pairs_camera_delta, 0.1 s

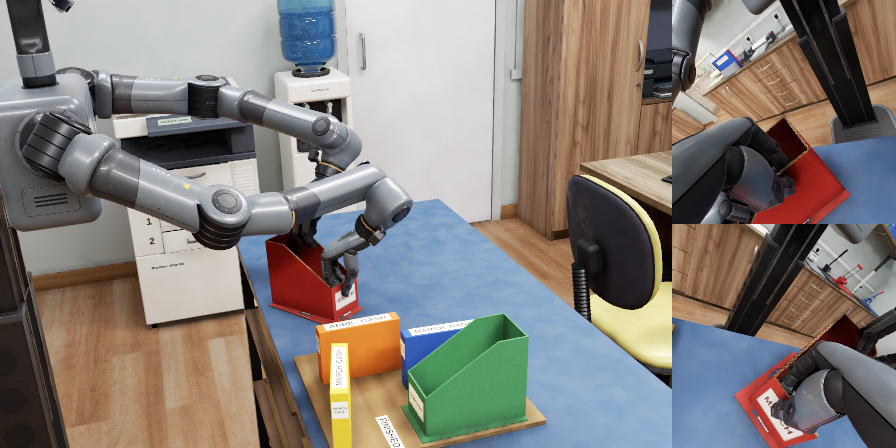R 12 136 1570, 5 93 36, -94 -8 33, 0, tips 18 40 124, 24 56 125, 6 50 124, -13 46 119. L -64 32 1651, 4 93 36, 69 -29 66, 0, tips 17 -41 123, 24 -54 125, 6 -54 124, -13 -52 121. Base. Camera 765, -6 -93 -36

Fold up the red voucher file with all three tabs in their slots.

R: position x=+1 y=+5 z=+2 rotation rx=+0.7 ry=-1.0 rz=+1.0 thumb thumb_x=+2 thumb_y=+30 thumb_z=-15 index index_x=-2 index_y=-20 index_z=-10 middle middle_x=+0 middle_y=-6 middle_z=-3 ring ring_x=+0 ring_y=+0 ring_z=+0 | L: position x=+6 y=+11 z=+5 rotation rx=+0.7 ry=-0.9 rz=+0.7 thumb thumb_x=+4 thumb_y=-28 thumb_z=-14 index index_x=-2 index_y=+19 index_z=-9 middle middle_x=+0 middle_y=+9 middle_z=-5 ring ring_x=+0 ring_y=+5 ring_z=-2
